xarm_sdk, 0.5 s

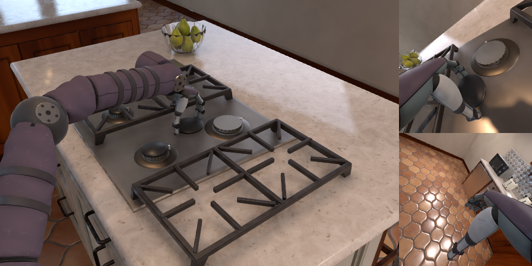R 564 22 227, 0 0 -100, 100 0 0, 114, tips 15 -24 137, 21 109 141, 4 109 141, -13 110 136, -28 111 118. L 153 944 15, 0 1 -100, -41 -91 -1, 93, tips 15 12 140, 24 -96 140, 6 -97 140, -9 -32 70, -22 -32 63. Camera 411 -19 635, -19 81 -55, 98 21 -2
right.set_servo_cartesian([564.0, 22.0, 227.3, -179.9, 0.1, 90.0])
right.set_gripper_position(850)
right.move_thumb(15.1, -24.4, 137.4)
right.move_index(21.1, 109.2, 140.6)
right.move_middle(3.9, 109.5, 140.5)
right.move_ring(-12.6, 110.0, 135.9)
right.move_little(-28.1, 111.1, 118.2)
left.set_servo_cartesian([152.8, 943.6, 14.5, -179.2, 0.2, -24.1])
left.set_gripper_position(695)
left.move_thumb(15.2, 11.8, 139.7)
left.move_index(24.0, -96.5, 140.5)
left.move_middle(5.9, -96.6, 140.5)
left.move_ring(-8.6, -31.9, 69.9)
left.move_little(-22.1, -31.8, 62.7)

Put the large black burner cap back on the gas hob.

right.set_servo_cartesian([564.2, 21.9, 227.2, -179.9, 0.0, 90.0])
left.set_servo_cartesian([154.2, 946.2, 12.2, -179.2, 0.2, -24.1])
left.set_gripper_position(509)
left.move_thumb(15.4, 0.5, 140.5)
left.move_index(23.1, -89.9, 140.5)
left.move_middle(5.9, -89.2, 140.4)
left.move_ring(-8.6, -32.9, 67.9)
left.move_little(-22.1, -31.8, 60.7)
